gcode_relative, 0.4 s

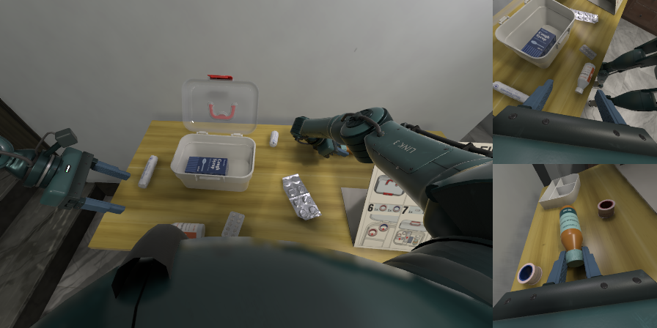R 490 -535 768, -24 -81 -53, -94 34 -10, 28. L 434 158 934, -9 -65 -75, -99 12 1, 80. Base. Head -19 51. Camera 101 -25 1349, 59 -21 -78, -33 -94 0

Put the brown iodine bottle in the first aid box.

T1 G91 G1 X0.4 Y0.6 Z22.8 A0.2 B0.0 C-0.1 S1.0
